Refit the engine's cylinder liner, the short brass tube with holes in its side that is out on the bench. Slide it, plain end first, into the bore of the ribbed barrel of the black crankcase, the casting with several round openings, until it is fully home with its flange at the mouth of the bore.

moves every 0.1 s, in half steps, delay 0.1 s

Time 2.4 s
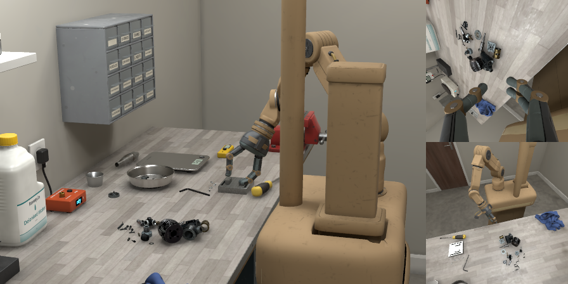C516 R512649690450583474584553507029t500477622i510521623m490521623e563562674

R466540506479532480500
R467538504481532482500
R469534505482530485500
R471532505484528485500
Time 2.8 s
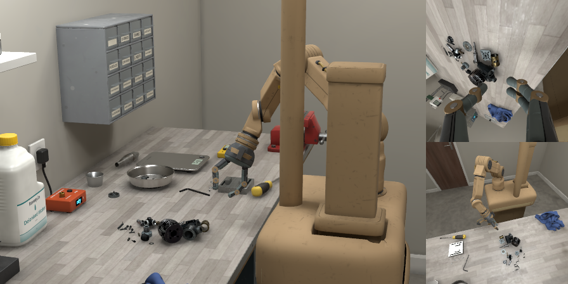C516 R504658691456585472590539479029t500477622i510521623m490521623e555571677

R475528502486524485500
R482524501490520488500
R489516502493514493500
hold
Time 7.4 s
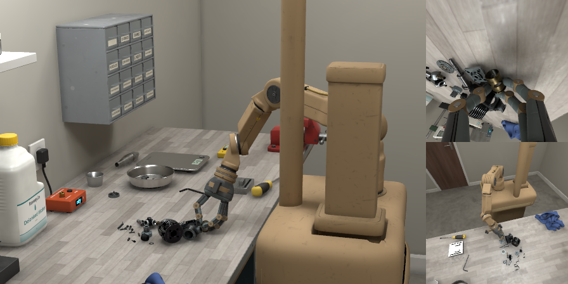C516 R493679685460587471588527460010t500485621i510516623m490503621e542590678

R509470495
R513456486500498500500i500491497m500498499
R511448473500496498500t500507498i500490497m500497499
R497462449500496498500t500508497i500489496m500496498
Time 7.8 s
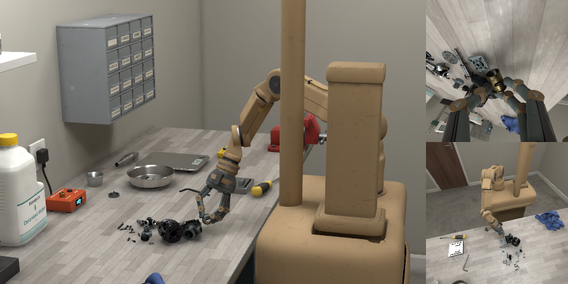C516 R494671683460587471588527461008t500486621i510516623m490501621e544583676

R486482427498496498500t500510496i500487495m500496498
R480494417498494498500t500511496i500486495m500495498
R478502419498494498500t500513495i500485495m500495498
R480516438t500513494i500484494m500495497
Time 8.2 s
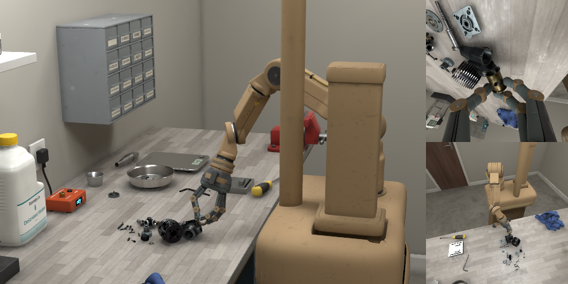C516 R491668669463588470590525464007t500486621i510516623m490500620e541576668

R486528463500498500500t500514494i500483493m500495497
R492530488500498500500m500495498
R497524504
R501514506
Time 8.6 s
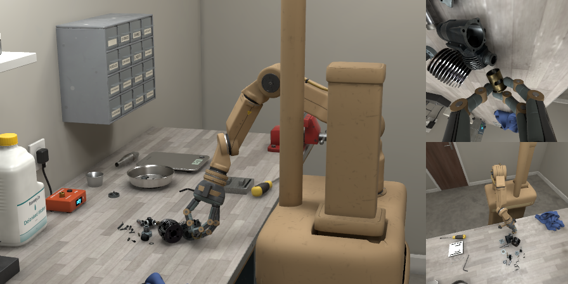C516 R487673660465588469591524465005t500487621i510516623m490498620e537580663

hold
hold
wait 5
R502498500
Ri500482492m500497498e502502498
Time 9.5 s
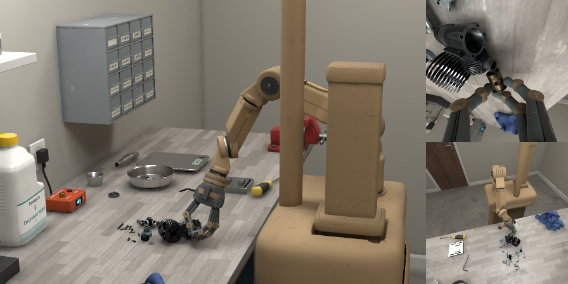C516 R487675661465588469591524465005t500487621i510516623m490498620e536581664

R504498501
Re504504499
Re504506499
Re505508497
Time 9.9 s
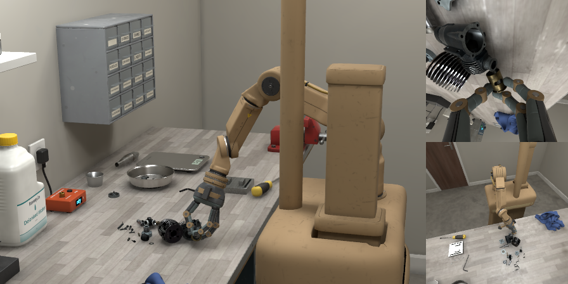C516 R487674661464588469591524465005t500487621i510516623m490498620e537582664

Re507508497
R502498500e507508497
Re507510495
Re509512495
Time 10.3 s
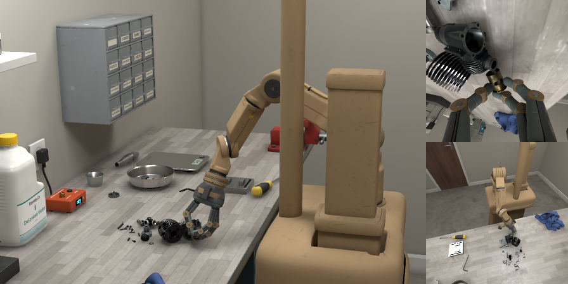C516 R487674661464588469591524465005t500487621i510516623m490498620e539583663

Re511512496
Re511514496
Re511516494
Re513518494
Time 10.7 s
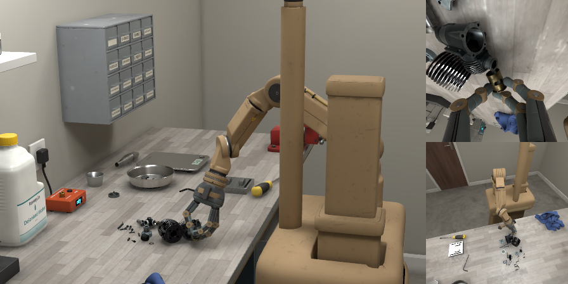C516 R487674661464588469591524465005t500487621i510516623m490498620e541585662

Ri500481492m500498499e513518494
Re513520494
Re513522494
Re513524494
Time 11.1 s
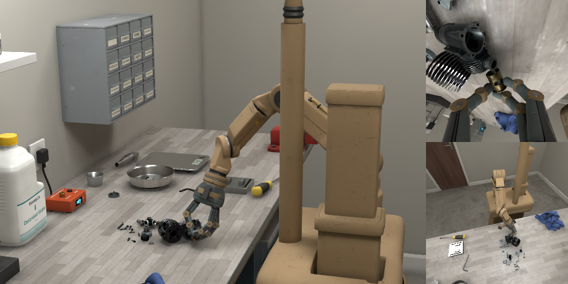C516 R487674661465588470591524465005t500487621i510516623m490499620e544589660

Re513524494
Re513524494
Re513526494
Re513528494
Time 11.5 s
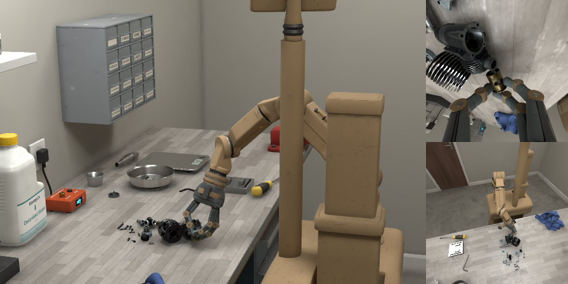C516 R487674660464588470591524465005t500487621i510516623m490499620e547594659

Re513530494
Re511530494
Re511530496
Re509530495
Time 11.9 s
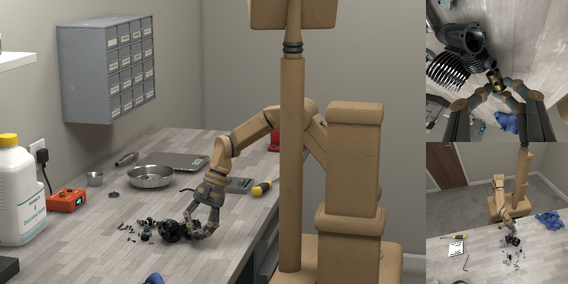C516 R487674661464588470591524465005t500487621i510516623m490499620e551599657

Re509532495
Re509534495
Re509536495
Re507536497
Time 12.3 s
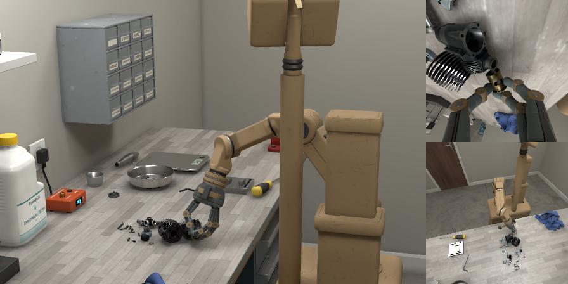C516 R487674660464588470591524465005t500487621i510516623m490499620e553606656

Re507536497
Re504538499
Re504540499
Re502540498
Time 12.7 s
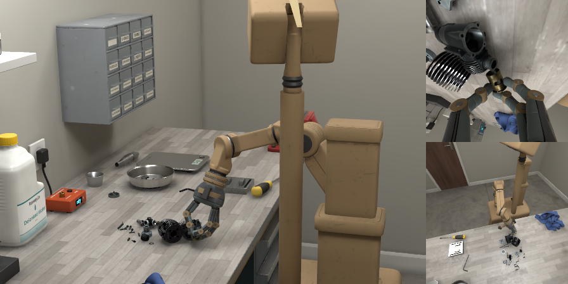C516 R487674661465588470591524465005t500487621i510516623m490499620e555614655

Rt500513495e502540500
Re500538500
Re498534502
Re498530502
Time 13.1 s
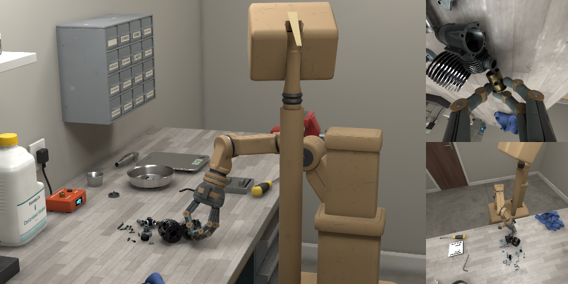C516 R487674660465588470591524465006t500487621i510516623m490499620e556622654

Re498528502
Re498526502
Re496522501
R502502500e496520501
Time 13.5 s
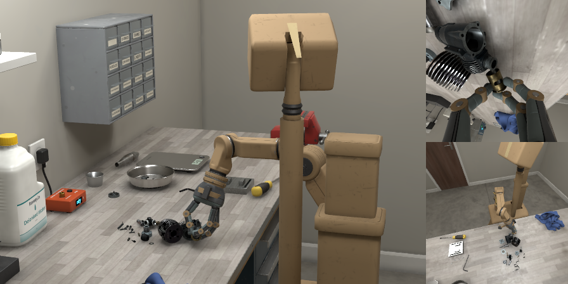C516 R487674660464588470591524465006t500487622i510516623m490499620e556628654

Ri500480491m500499500e496518501
hold
hold
Re498508502
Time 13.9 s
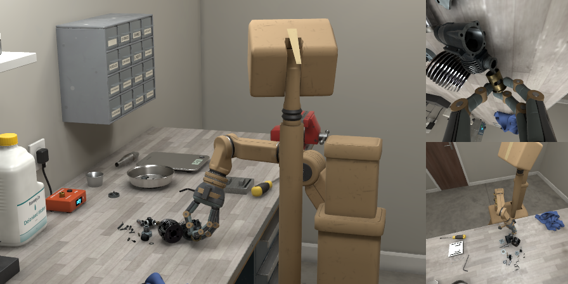C516 R487674660465588469591524465006t500487622i510515623m490499621e555631655

hold
R504500503
hold
hold
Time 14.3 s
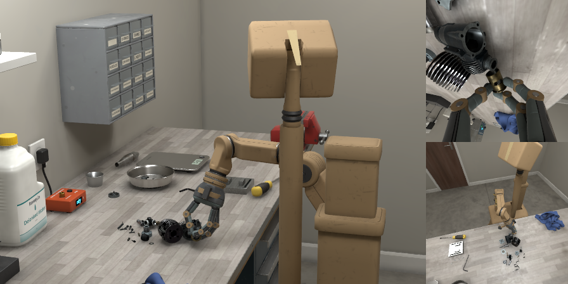C516 R487674661465588469591524465006t500487622i510515623m490499621e555632655

R504500501502500502500
R509500506511502508500
R516500511520506514500
R520500512520506516500
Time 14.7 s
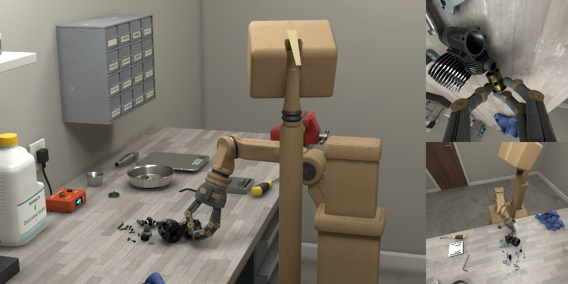C516 R488675661461588475589530466006t500487622i510515623m490499621e558630653

R518500513514504511500
R513502517507502505500
R509502516m500497498
R510500514502500500500
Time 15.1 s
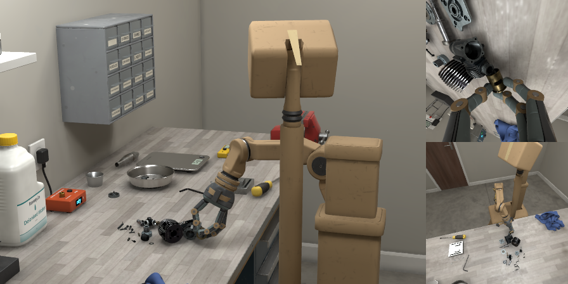C516 R491675664454587483586539467006t500487622i510515623m490499621e565626650

R512498514
R512498514
R510500514m500499500
R508500510
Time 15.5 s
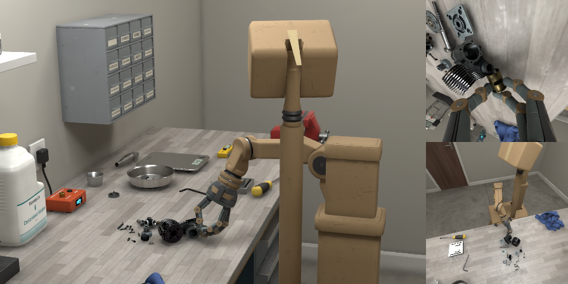C516 R493675667454587484586539467006t500487622i510515623m490499620e566626650

R508500503
R502500486
R497502471
R482508473
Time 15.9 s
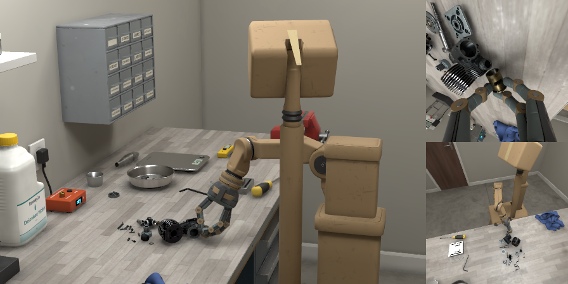C516 R493675666454587484586539467006t500487622i510515623m490499621e567626650

R468512486
R466510496
R474508499
R488504500
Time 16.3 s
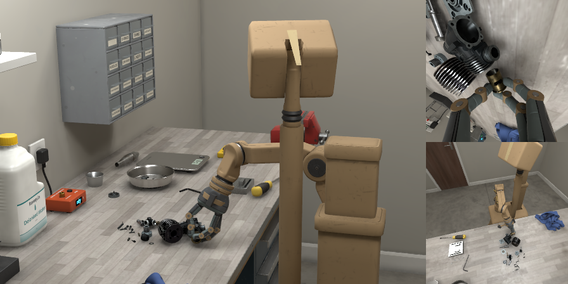C516 R487677663454588484586539467006t500487622i510515623m490499621e563627650

R498500502
hold
Rm500497498
hold
hold
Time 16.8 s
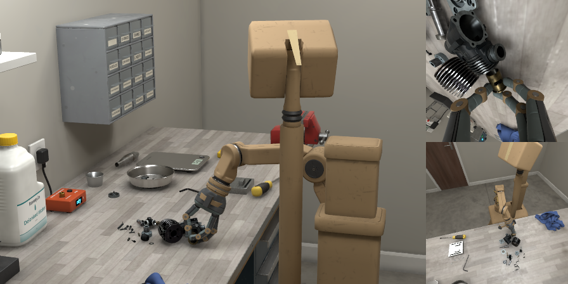C516 R485678663454587484586539467006t500487622i510515623m490499621e561628651

Rm500498499
hold
hold
R505498505496496497500
R506498511494492497500
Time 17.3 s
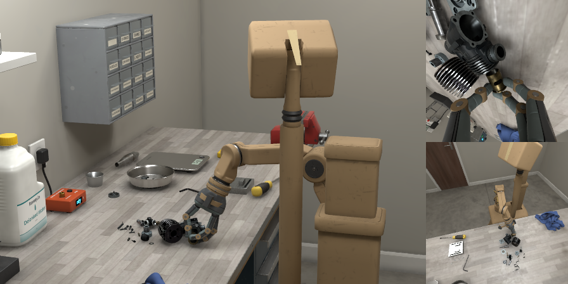C516 R485678663454587484586539467006t500487622i510515623m490499620e561628650

R506498513495490495500
R506496513495492495500
R504498511496494497500
R502500511
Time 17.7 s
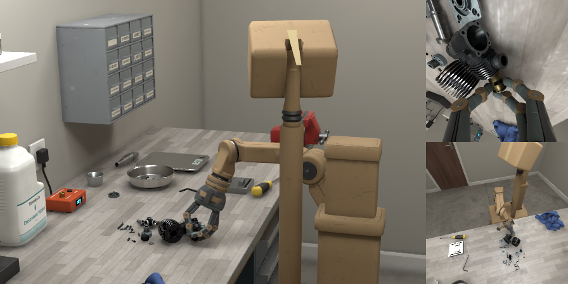C516 R486677665459588477589534471006t500487622i510515623m490499620e558630654

R503498509502500500500
R503498507
R501496504504500501500
R502496502506500501500m500499500
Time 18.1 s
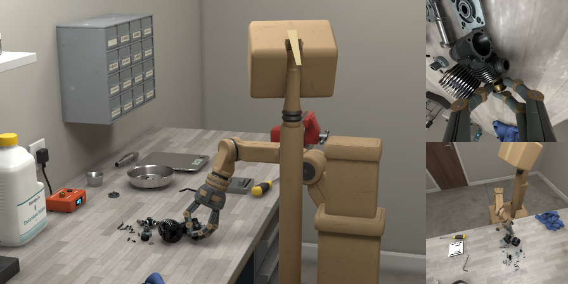C516 R486677667459588478590535472006t500487622i510515623m490499620e557631654

R502498500510500502500
R502498500512500502500
R504500501512500502500
R504500501514500502500
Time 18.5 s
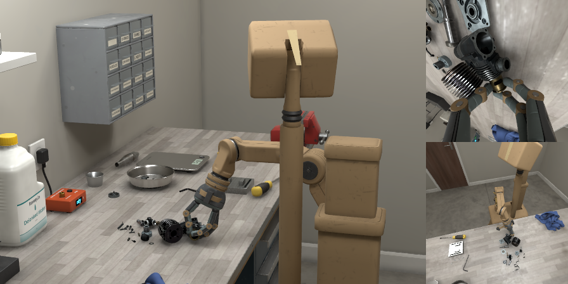C516 R486677667458589485589538475006t500487622i510515623m490499621e559630653

R502500500516500503500
R502502500514500502500
R504502501514498500500
R504502501514498500500
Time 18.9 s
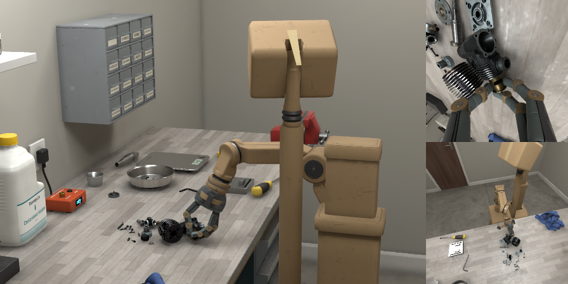C516 R486677667457590494589542479006t500487622i510515623m490499621e561628650

R502502500512498502500
R502502502512498502500
R504502503510500502500
R502502502508502501500
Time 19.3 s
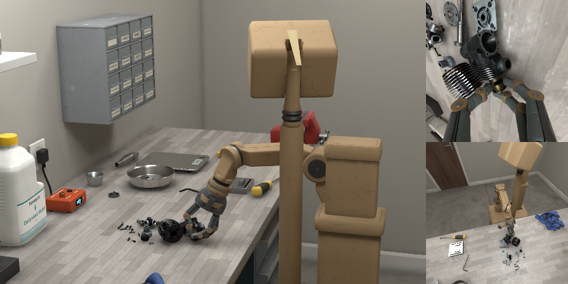C516 R486678667456590502588544485006t500487622i510515623m490499621e562627648

R502500502504504501500
R502500502498504500500
R503498505494500499500
R503498505494496501500
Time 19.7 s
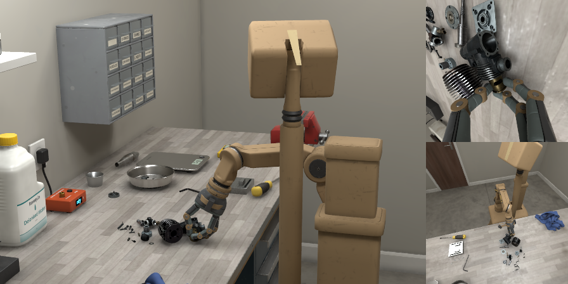C516 R486678667456590505588544484006t500487622i510515623m490499621e562627648

R503498505
R503498505498498500500
hold
hold
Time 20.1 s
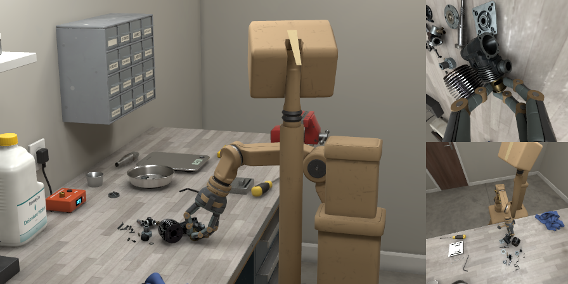C516 R486678668456590501588544484006t500487622i510515623m490499621e562627649

hold
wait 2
R502500502502504500500
R500500502504506501500
R502500502
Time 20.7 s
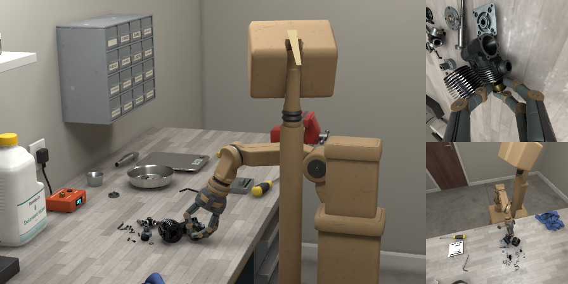C516 R486678668456590503588544483006t500487622i510515623m490499621e562627649

R503500505502498498500
R503498505496494497500
R503498505490492496500
R503498507492492497500
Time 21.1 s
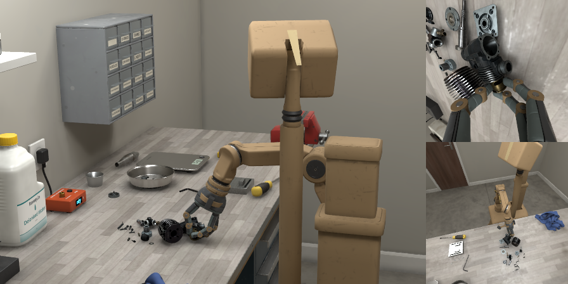C516 R486678669457590502589543484006t500487622i510515623m490499621e561628649

hold
R502500502502500500500
R502500502506506501500
R502500502508508499500
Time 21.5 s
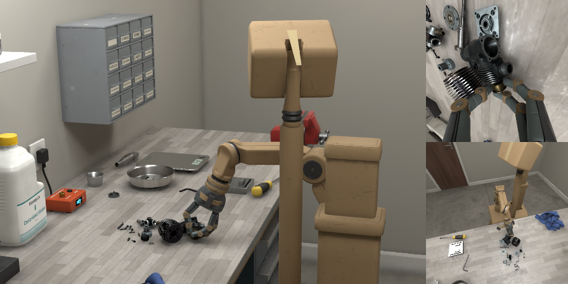C516 R486678669458591499590541486006t500487622i510515623m490499621e560629650

R500502502508508499500
R501500504
R503498505498498500500
R503498505494494499500
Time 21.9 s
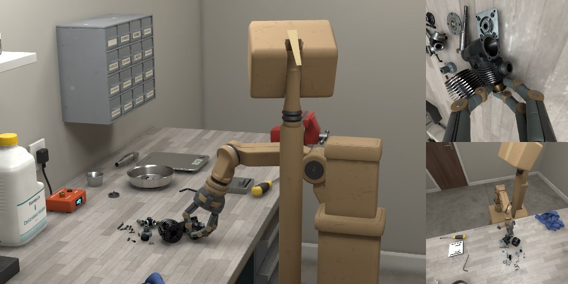C516 R486678670458591505589542484006t500487622i510515623m490499621e560628649

R501498504490494498500
R503498507t500513495m500497499
hold
hold
